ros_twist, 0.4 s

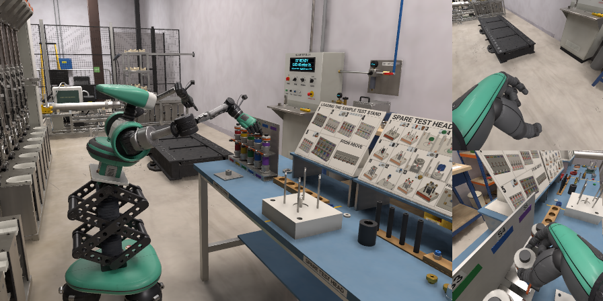R 752 -291 1031, 57 11 -81, 19 -98 0, 24, tips 12 19 124, 14 71 125, 6 46 63, -10 43 56, -22 42 51. L 636 433 1081, 57 -11 -82, -18 -98 1, 42, tips 15 -8 124, 15 -86 126, 6 -43 74, -10 -40 66, -22 -39 60. Base. Camera -130 -1933 1407, 38 89 -25, 92 -39 0

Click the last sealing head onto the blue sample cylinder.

right_twist: {linear: {x: 0.000, y: 0.000, z: -0.010}, angular: {x: 0.00, y: 0.00, z: 0.00}}
right_gripper: {position: 0.026}
right_thumb: {thumb_x: -0.010, thumb_y: -0.073, thumb_z: 0.019}
right_index: {index_x: -0.011, index_y: 0.072, index_z: 0.023}
right_middle: {middle_x: 0.000, middle_y: 0.000, middle_z: 0.000}
right_ring: {ring_x: 0.000, ring_y: 0.000, ring_z: 0.000}
right_little: {little_x: 0.000, little_y: 0.000, little_z: 0.000}
left_twist: {linear: {x: 0.000, y: 0.000, z: 0.000}, angular: {x: 0.00, y: 0.00, z: 0.00}}
left_gripper: {position: 0.041}
left_thumb: {thumb_x: 0.000, thumb_y: 0.000, thumb_z: 0.000}
left_index: {index_x: 0.000, index_y: 0.000, index_z: 0.000}
left_middle: {middle_x: 0.000, middle_y: 0.000, middle_z: 0.000}
left_ring: {ring_x: 0.000, ring_y: 0.000, ring_z: 0.000}
left_little: {little_x: 0.000, little_y: 0.000, little_z: 0.000}
cmd_vel: {linear: {x: 0.000, y: 0.000}, angular: {z: 0.000}}
